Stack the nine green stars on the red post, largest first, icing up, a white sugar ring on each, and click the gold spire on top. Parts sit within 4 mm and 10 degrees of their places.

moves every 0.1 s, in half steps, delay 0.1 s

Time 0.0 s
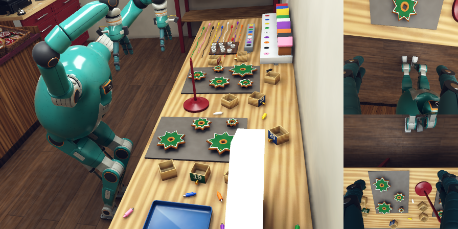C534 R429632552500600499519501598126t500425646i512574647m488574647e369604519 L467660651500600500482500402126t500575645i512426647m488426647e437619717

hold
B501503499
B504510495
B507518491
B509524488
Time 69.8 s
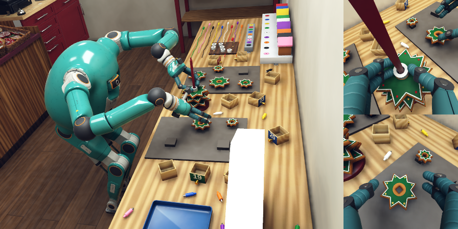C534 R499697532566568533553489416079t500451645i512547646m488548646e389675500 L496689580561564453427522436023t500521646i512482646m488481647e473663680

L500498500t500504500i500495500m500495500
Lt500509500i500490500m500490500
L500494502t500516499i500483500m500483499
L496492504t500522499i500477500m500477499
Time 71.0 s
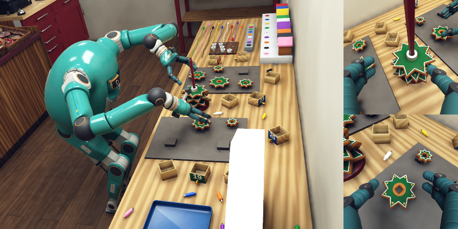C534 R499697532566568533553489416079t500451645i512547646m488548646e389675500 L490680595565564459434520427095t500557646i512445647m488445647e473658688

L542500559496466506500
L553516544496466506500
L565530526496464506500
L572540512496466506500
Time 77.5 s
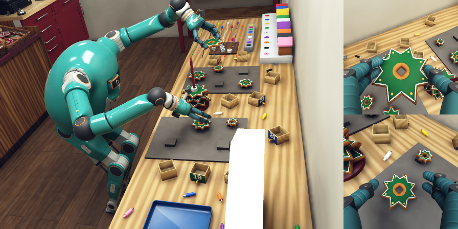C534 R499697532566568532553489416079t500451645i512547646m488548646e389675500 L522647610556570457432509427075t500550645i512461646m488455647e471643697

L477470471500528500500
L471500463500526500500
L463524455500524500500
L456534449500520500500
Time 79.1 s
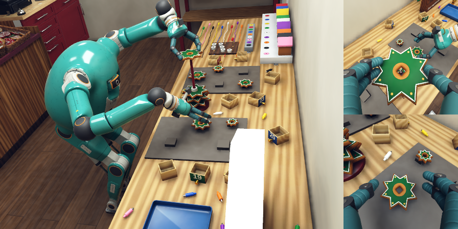C534 R499697532566568533553489416079t500451645i512547646m488548646e389675500 L496647579539571441413509452075t500550645i512461646m488455647e470642679

hold
L502502500
L502504500
L502508500
L502510500
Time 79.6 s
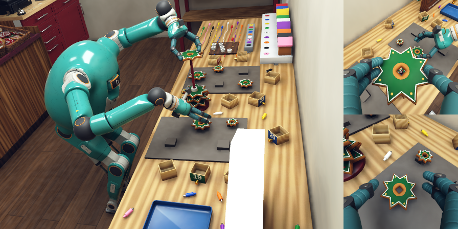C534 R499697532566568533553489416079t500451645i512547646m488548646e389675500 L497647579539571441413509452075t500550645i512461646m488455647e470642679

L502514500
L500516500
L500516500
L500514500
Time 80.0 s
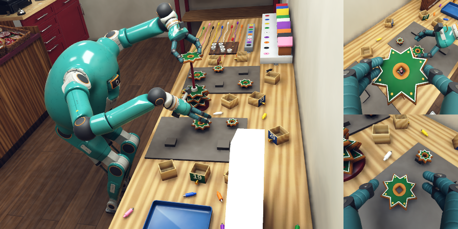C534 R499697532566568533553489416079t500451645i512547646m488548646e389675500 L497650579539571441413509452075t500550645i512461646m488455647e470644680

L500510502
L500506502
hold
hold
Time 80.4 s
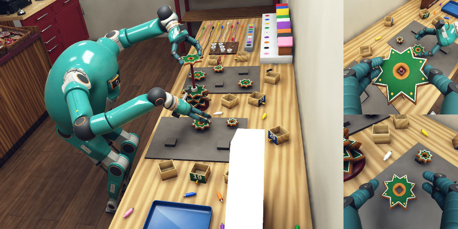C534 R499697532566568533553489416079t500451645i512547646m488548646e389675500 L497653580539571441412509452075t500550645i512461646m488455647e471645680

hold
L500510500
L500520500
L500536500498500500500
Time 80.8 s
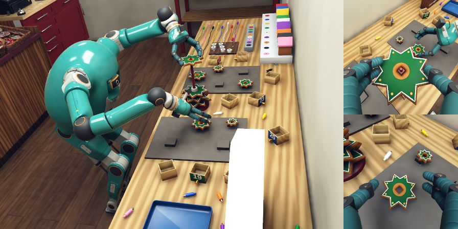C534 R499697532566568533553489416079t500451645i512547646m488548646e389675500 L497654580539571441413509452075t500550645i512461646m488455647e471646680

L500550500
L500558500498500498500
L500560500496500498500
L500564500
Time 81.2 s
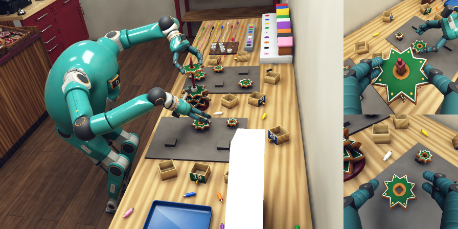C534 R499697532566568533553489416079t500451645i512547646m488548646e389675500 L497665579540569440413509452075t500550645i512461646m488455647e472652683

L502566500
L500564500
L500558500
L500546500
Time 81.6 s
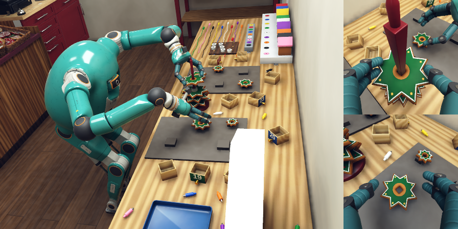C534 R499697532566568533553489416079t500451645i512547646m488548646e389675500 L497680580540569439413508452075t500550645i512461646m488455647e474661686

L500534500
L500522500
L500512500
hold
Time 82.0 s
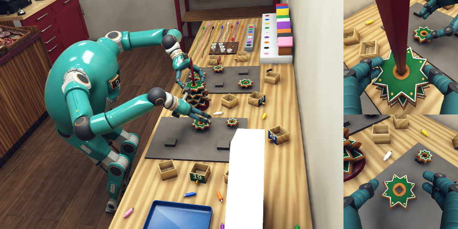C534 R499697532566568533553489416079t500451645i512547646m488548646e389675500 L497686580540569439413508452075t500550645i512461646m488455647e474665687

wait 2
L500500500t500499500m500502500
L500502500t500501500m500500501
Lt500502500i500498500m500498500
Lt500503500i500497500m500497500
L500498500t500504500i500495500m500496500
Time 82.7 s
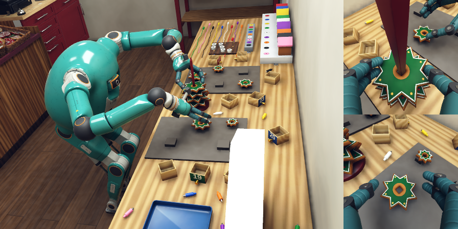C534 R499697532566568533553489416079t500451645i512547646m488548646e389675500 L497687580540569439413508452077t500551645i512460646m488454647e474666687

Lt500507500i500488500m500492500
L500494502t500503500i500488500
L498490504i500491500
L492484510t500499500
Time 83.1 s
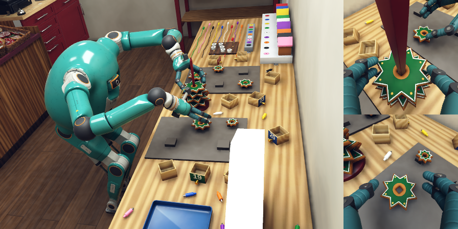C534 R499697532566568533553489416079t500451645i512547646m488548646e389675500 L497686580540569439413508452091t500557645i512450646m488447647e474665687

L487480520
L479476533
L473476541
L469474543
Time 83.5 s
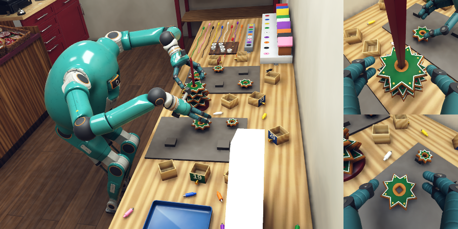C534 R499697532566568533553489416079t500451645i512547646m488548646e389675500 L494682584540569439413509452093t500556645i512446646m488446647e474663691

L471472543
L479474533
L487484520
L494492510
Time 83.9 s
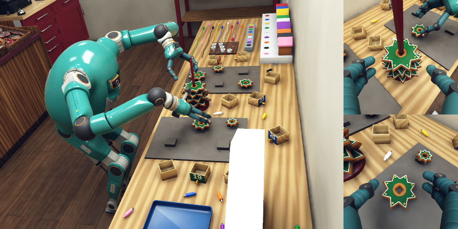C534 R499697532566568533553489416079t500451645i512547646m488548646e389675500 L488676593540569439413509452093t500556645i512446646m488446647e473660699

hold
hold
hold
L504502508t500490500i500509500m500507499
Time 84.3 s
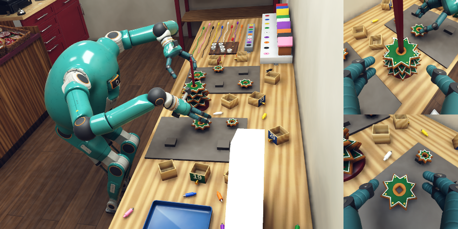C534 R499697532566568533553489416079t500451645i512547646m488548646e389675500 L487675594540569439413508452093t500556645i512446646m488446647e473660700

L513504522500496498500t500486500i500513500m500511499
L523508541500492498500i500512500m500511500
L532510559500490498500i500512500m500512500
L540512573502488498500t500497500i500512500m500512500
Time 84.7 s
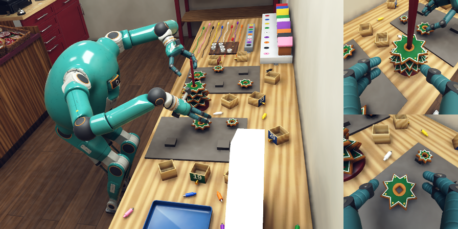C534 R499697532566568533553489416079t500451645i512547646m488548646e389675500 L491677601543568441415509449069t500543645i512458646m488456646e472660704

L547514583502486496500t500496500i500512500m500512500
L549516585500486496500t500492500i500505500m500510500
L549516587500484498500t500488500i500505500m500505500
L547514587502484498500t500499500i500501500m500501500
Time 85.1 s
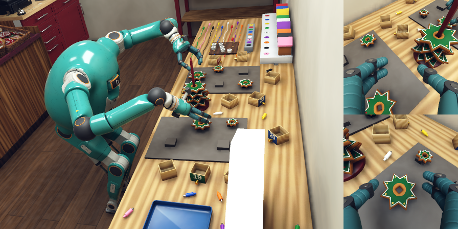C534 R499697532566568533553489416079t500451645i512547646m488548646e389675500 L502680619550568446421512440051t500537645i512469647m488469647e468662720

L549516587502486498500t500496499i500507499m500505499e466492563
L549516587502486496500t500497500i500502500m500502500
L549516587502484496500t500494499i500503499m500504499
L549516587502484498500t500487497i500508498m500509498
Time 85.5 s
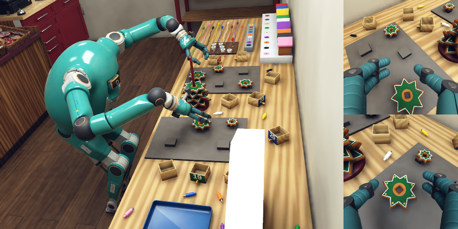C534 R499697532566568533553489416079t500451645i512547646m488548646e389675500 L512683639558567453428514432042t500532645i512473646m488473646e461662734

L549514587502486498500t500499500i500501500m500501500
L549514587502486496500t500502501i500497501m500497501
L549516585502484496500
L549516585502484498500
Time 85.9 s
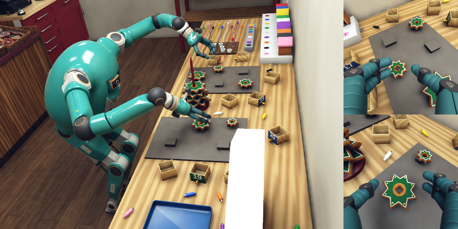C534 R499697532566568533553489416079t500451645i512547646m488548646e389675500 L523686658564566461437516424037t500528645i512474646m488474646e453661745

L549516587502484498500
L549516585502486498500e475488521
L549514587504486498500
L549514587504484496500
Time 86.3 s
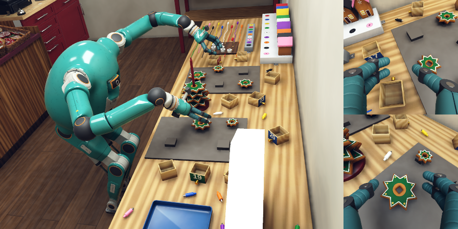C534 R499697532566568533553489416079t500451645i512547646m488548646e389675500 L535690677569566469446518418039t500529645i512473646m488473646e447659751

L549518585502484496500
L547518583502486498500
L545518581502488498500
L542520575502490498500
